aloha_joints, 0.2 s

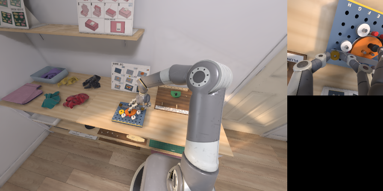R joints 0 35 40 105 -43 57 -65, 509 290 72, -1 3 -100, -23 97 3, 24, tips 0 -25 176, 30 116 164, 0 23 178, -30 116 164. Torso joints 649. Base. Camera 18 174 758, 67 15 -72, 21 -98 0
[-0.005, 0.614, 0.707, 1.837, -0.743, 0.999, -1.137, 0.16, 0.000, -0.025, 0.176, 0.030, 0.116, 0.164, 0.000, 0.023, 0.178, -0.030, 0.116, 0.164, 0.649, 0.000, 0.000, 0.000]

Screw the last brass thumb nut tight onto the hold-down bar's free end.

[-0.078, 0.577, 0.610, 1.848, -0.665, 0.957, -0.726, 0.06, 0.000, -0.022, 0.175, 0.030, 0.110, 0.168, 0.000, 0.020, 0.177, -0.030, 0.110, 0.168, 0.649, 0.000, 0.000, 0.000]
